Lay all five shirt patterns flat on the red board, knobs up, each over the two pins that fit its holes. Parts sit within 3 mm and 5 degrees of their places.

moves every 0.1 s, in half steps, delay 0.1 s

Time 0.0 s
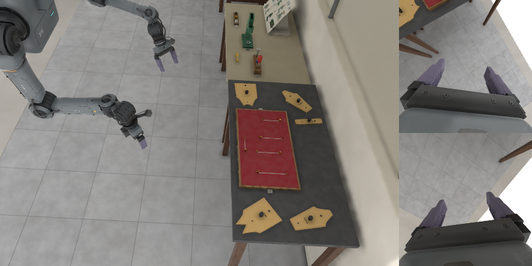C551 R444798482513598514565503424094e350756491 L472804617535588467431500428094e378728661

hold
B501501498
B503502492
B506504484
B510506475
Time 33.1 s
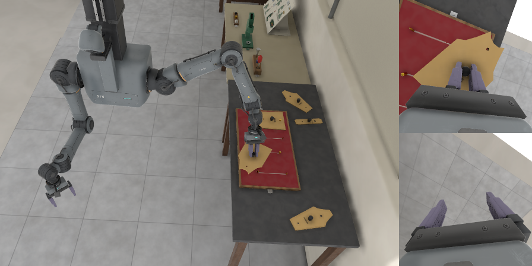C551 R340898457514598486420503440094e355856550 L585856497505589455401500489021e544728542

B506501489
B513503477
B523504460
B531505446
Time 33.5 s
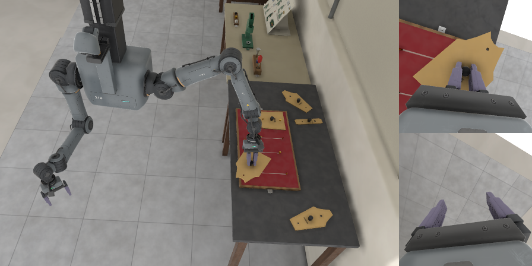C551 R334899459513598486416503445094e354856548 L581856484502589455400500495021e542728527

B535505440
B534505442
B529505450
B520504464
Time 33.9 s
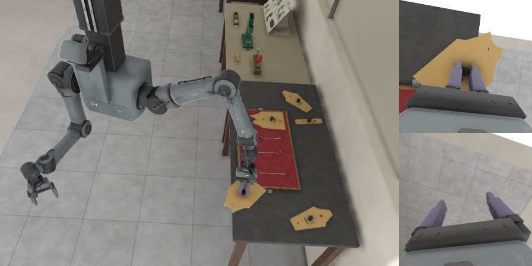C551 R316898457510598483408503461094e353856543 L564856438494589456401500513021e534728490

B509502483
hold
hold
hold
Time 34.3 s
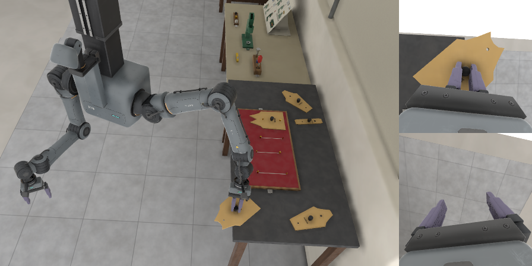C551 R312898459509598483406503465094e353856543 L559856429492589456402500517021e532728484

hold
hold
hold
L502490501
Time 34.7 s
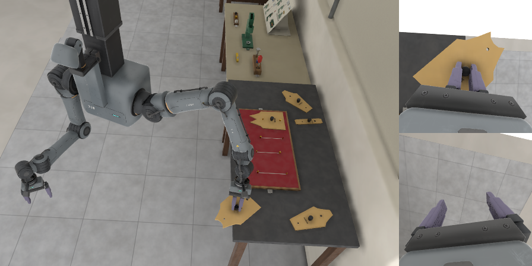C551 R312898458509598483406503465094e353856543 L559856428492589456402500517021e532728484

L503478502500496500500
L510474510500484500500
L521476519500472500500
L526480525500466500500
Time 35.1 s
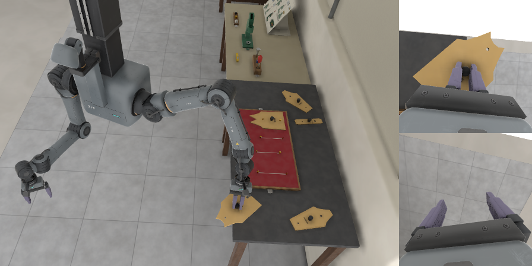C551 R312898458509598483406503465094e353856543 L560852430496589455400500509021e530724486

L531484529500462500500
L533488530500462500500
L533490533500462500500
L535494534500462500500
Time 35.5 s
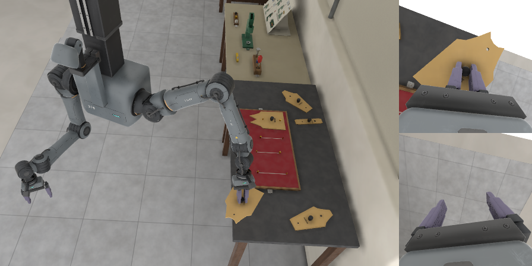C551 R312898458509598483406503465094e353856543 L567849436509589456402500480021e529721490

L535494534500462500500
L534496536501464498500
L534496536501464498500
L535498537500462500500
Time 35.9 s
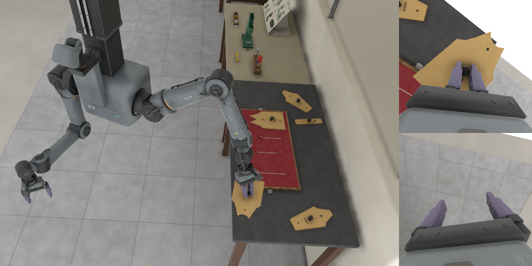C551 R312898458509598483406503465094e353856543 L575848444521589460412500453021e528719493

L535498537500462500500
L535498537500462500500
L535498537500462500500
L534498538500462500500
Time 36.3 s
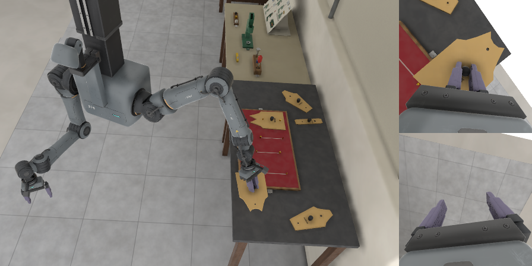C551 R312898458509598483406503465094e353856543 L583847452532589468429500429021e529719494

L534498538501462498500
L534500538501464498500
L533500537500464500500
L533500537500462500500
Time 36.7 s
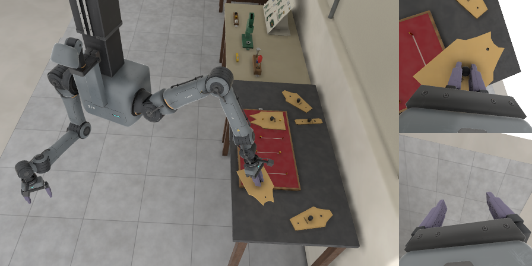C551 R312898458509598483406503465094e353856543 L591847462540589480456500410021e529720495

L534500538500462500500
L531500539500462500500
L531500539500462500500
L531502539502462501500
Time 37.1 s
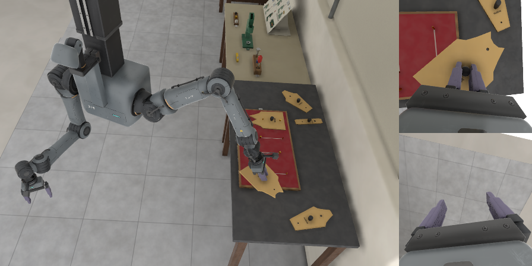C551 R312898458509598483406503465094e353856543 L597847469544589491480500402021e531722495

L531504539502462501500
L531504536501464498500
L528506537501464498500
L526508535500462500500
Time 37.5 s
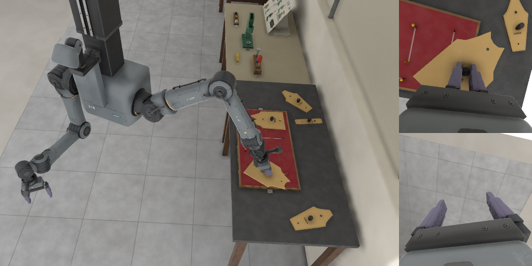C551 R312898458509598483406503465094e353856543 L604848478545589504509500400021e533725494

L526512533500462500500
L526514533500462500500
L523518533500462500500
L525528534500464500500
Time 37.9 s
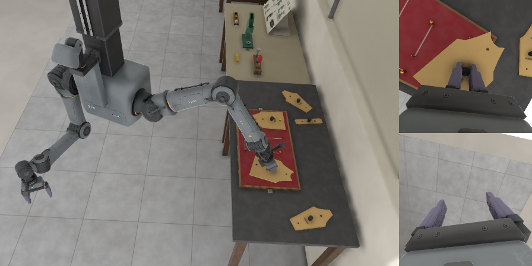C551 R312898458509598483406503465094e353856543 L610851485541590517538500408021e537732493

L524538532501466498500
L517546524501474498500
L510550514500486500500
L504540505
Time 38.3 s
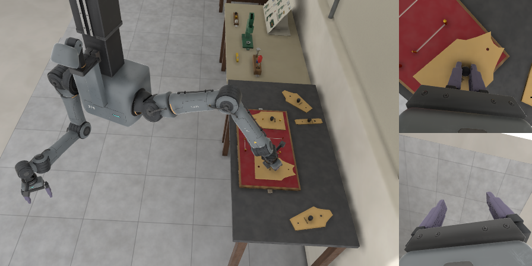C551 R312898458509598483406503465094e353856543 L615861492536589526558500418021e541743490

L502524501
hold
hold
hold
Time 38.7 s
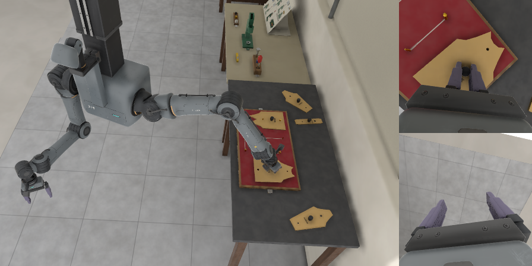C551 R312898458509598483406503465094e353856543 L615865492536589526558500419021e542745489

L500500500500498500500
hold
hold
hold
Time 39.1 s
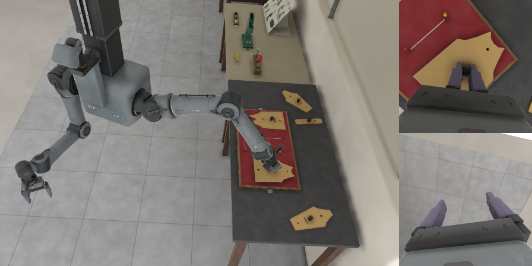C551 R312898458509598483406503465094e353856543 L615865492536589527559500419021e542746489

hold
L502498501
L503498502
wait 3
L501502498
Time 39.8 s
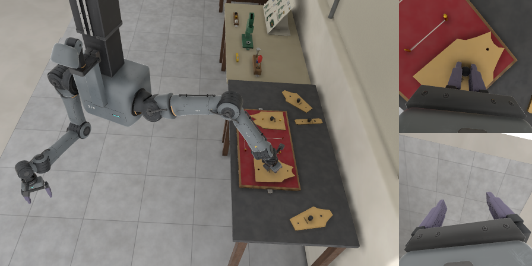C551 R312898458509598483406503465094e353856543 L615865492536589527559500419021e542746489

L501506498
L501510498
L500510500
L500510500
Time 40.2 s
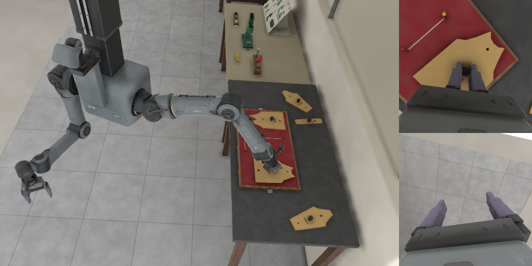C551 R312898458509598483406503465094e353856543 L615867492536589527559500419021e542747488

L500510500
L500510500
L502510501
L502510501
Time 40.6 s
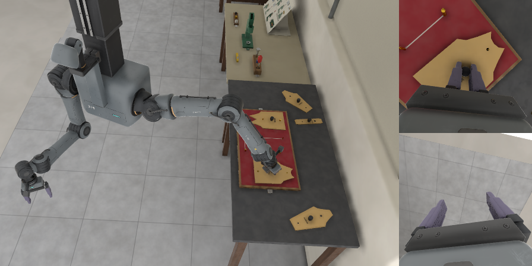C551 R312898458509598483406503465094e353856543 L615870492536589527559500419021e543749488

L502510501
L500508500
hold
L500502500500502500500
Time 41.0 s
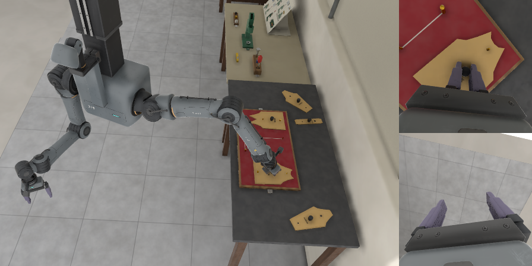C551 R312898458509598483406503465094e353856543 L615871492536589527559500419021e543750487

hold
hold
L502502501500500500511
hold
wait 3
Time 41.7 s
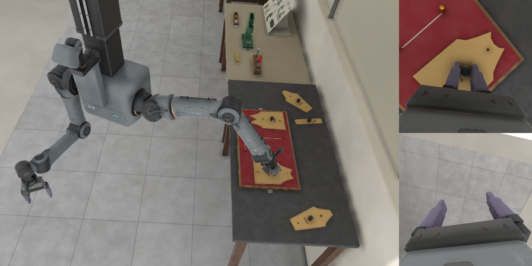C551 R312898458509598483406503465094e353856543 L616871492536589527559500419032e543751487

hold
L498496499
L500486500
L502470497500502500510
L506454487501506498500
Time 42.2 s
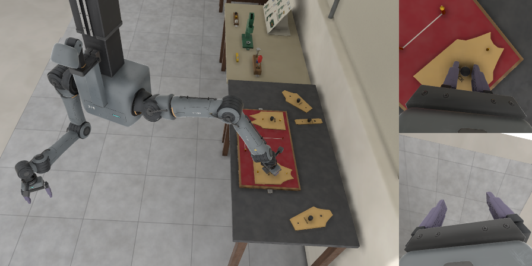C551 R312898458509598483406503465094e353856543 L616869492536589527559500419032e542748488

L515440474503514495500
L524434458505522493500
L530434446504528491500
L535438439504532491500
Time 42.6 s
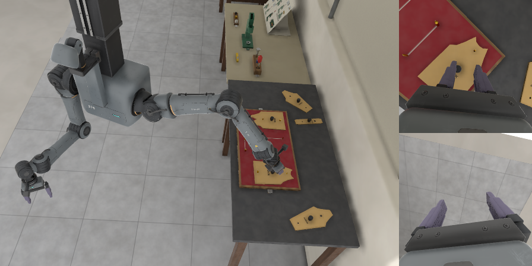C551 R312898458509598483406503465094e353856543 L620856485543587524548500412042e539740488

L538442434505532489500
L538446431504532488500
L539450430502532490500
L540450428502532490500
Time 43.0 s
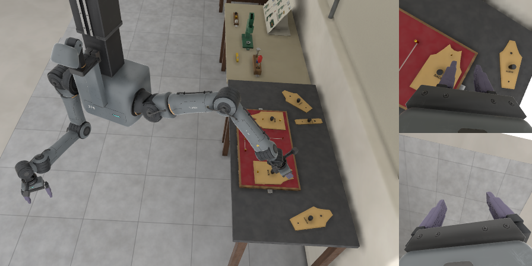C551 R312898458509598483406503465094e353856543 L628843470555582514525500403042e537736485

L539452427501532488500
L537452429499532487500
L537454426499532487500
L539452427499532487500
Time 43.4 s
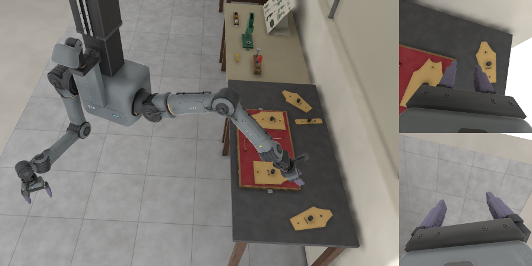C551 R312898458509598483406503465094e353856543 L636832454564577500500500400042e536736482

L537452426499532487500
L537452426498532489500
L534456431498530489500
L529460437497526491500
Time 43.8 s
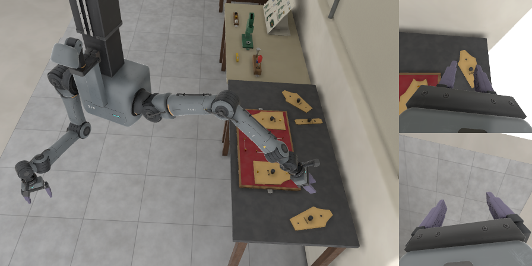C551 R312898458509598483406503465094e353856543 L645821437568571483476500403042e536738480

L524468451496522492500
L516480470496514495500
L506490485498508496500
L502496494
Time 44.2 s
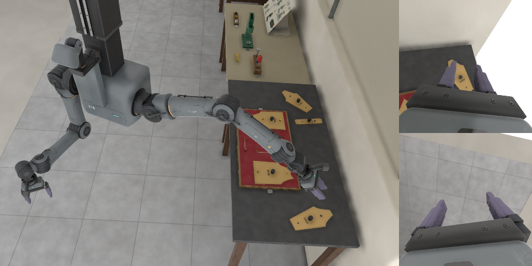C551 R312898458509598483406503465094e353856543 L649815428569567472462500408042e537741479

L501500498500500500500
L500500500
hold
hold
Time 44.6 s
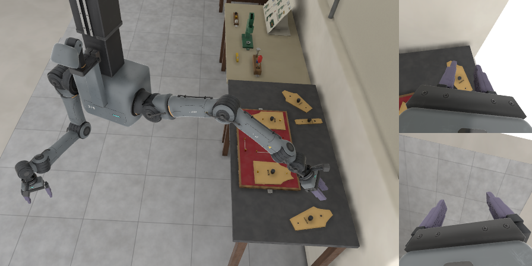C551 R312898458509598483406503465094e353856543 L649815428569567472462500408042e537741479

hold
R500502500 L500504500
R500510500e500510500 L500512500e500512500
R500522500e500524500 L500522500e500524500
R500534500e500536500 L500534500e500534500
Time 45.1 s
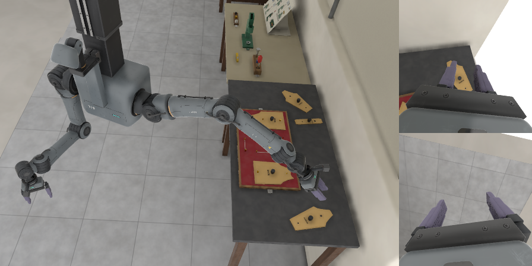C551 R312900458509598483406503465094e353858543 L649817428569567472462500408042e538744479

R500542500e500540500 L500542500e500540500
R500552500e504540498 L500552500e503546500
R500546500e504540498 L500546500e502544501
R500542500e502540501 L500542500e500542500
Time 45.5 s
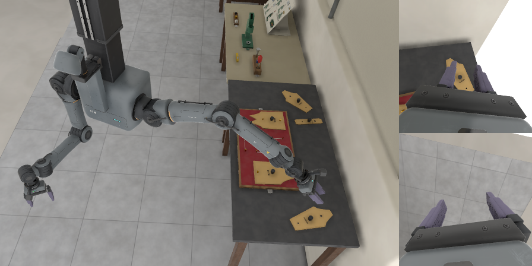C551 R312911458509598483406503465094e354867542 L649829428569567472462500408042e538754479

R500542500e500540500 L500540500e500540500
R500538500e499540502 L500538500e500538500
R500538500e499540502 L500538500e500538500
R500540500e500540500 L500540500e500540500
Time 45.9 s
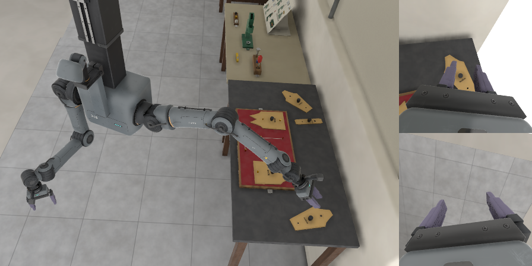C551 R312919458509598483406503465094e353876542 L649836428569567472462500408042e538763479

R500542500e500540500 L500542500e500540500
R500540500e500540500 L500540500e500540500
R500538500e500540500 L500538500e500540500
R500536500e499540502 L500538500e500538500
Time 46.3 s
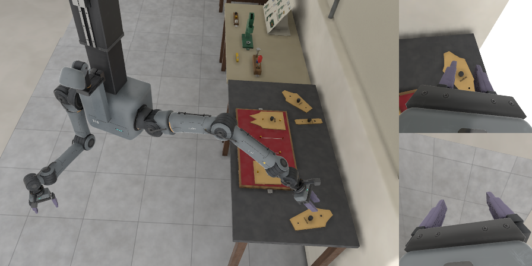C551 R312928458509598483406503465094e354885542 L649845428569567472462500408042e538772479

R500538500e499540502 L500538500e500538500
R500540500e500540500 L500538500e500540500
R500540500e500540500 L500538500e500540500
R500536500e497540500 L500536500e500538500
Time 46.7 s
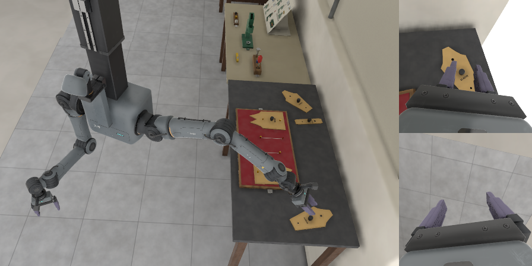C551 R312937458509598483406503465094e353894542 L649854428569567472462500408042e538780479

R500528500e493540503 L500528500e497534500
R500516500e496528502 L500516500e497522500
L500506500
hold
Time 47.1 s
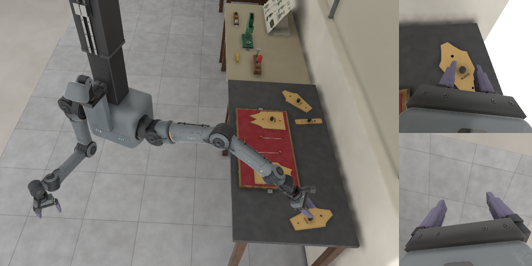C551 R312942458509598483406503465094e353900543 L649859428569567472462500408042e537785479

hold
hold
hold
L503512500
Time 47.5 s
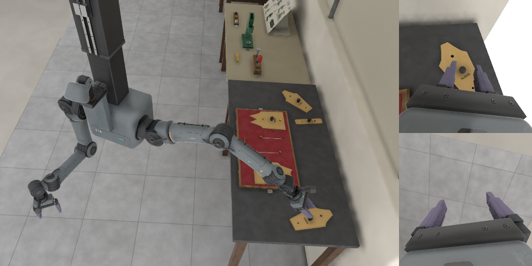C551 R312942458509598483406503465094e353900543 L649859428569567472462500408042e537785479

L508524499
L515538496
L516548494
L515548496
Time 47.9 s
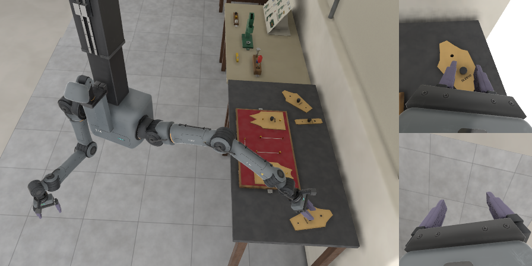C551 R312942458509598483406503465094e353900543 L652867427569567472462500408042e540793478

L514540498
L509528497
L507516497
L504508498
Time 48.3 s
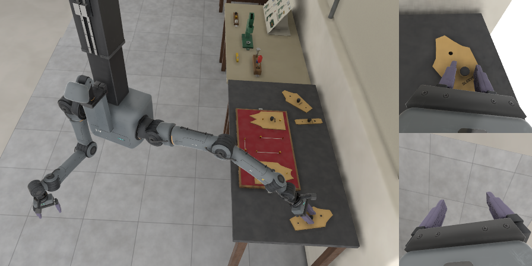C551 R312942458509598483406503465094e353900543 L655873426569567472462500408042e541801476

hold
hold
L499500502500500500460
L500500500500500500460
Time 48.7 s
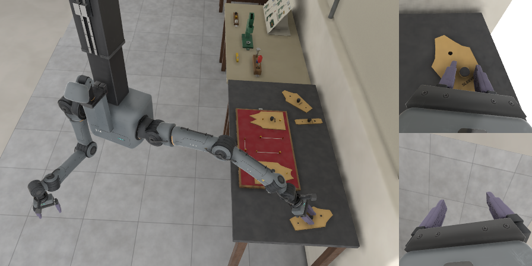C551 R312942458509598483406503465094e353900543 L655874426569567472462500408042e541802476

L500500500500500500460
hold
hold
L500500500500500500469
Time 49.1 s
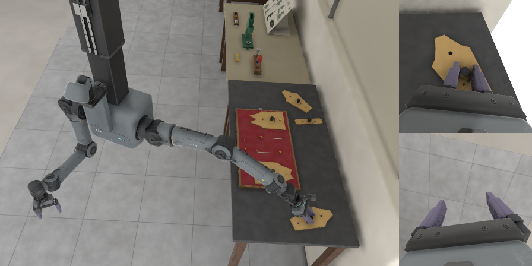C551 R312942458509598483406503465094e353900543 L655874426569567472462500408021e541802476

hold
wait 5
L500490500
L500476500
L501458498
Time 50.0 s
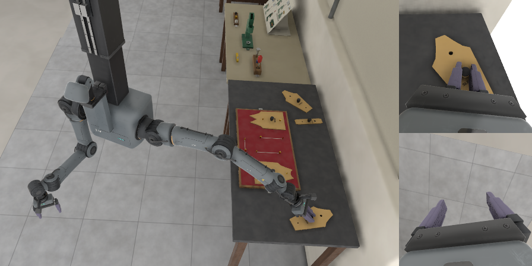C551 R312942458509598483406503465094e353900543 L654872426569567472462500408021e541800477

L501444498
L502438501
L500438500
L500454500
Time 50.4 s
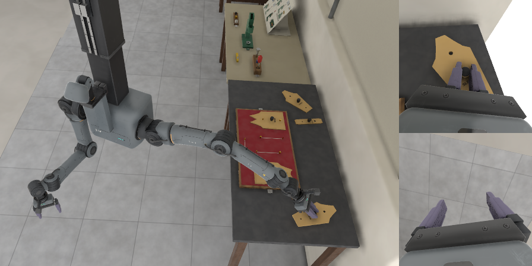C551 R312942458509598483406503465094e353900543 L655859426569567472462500407021e539792478

L500472500
L500488500
hold
hold
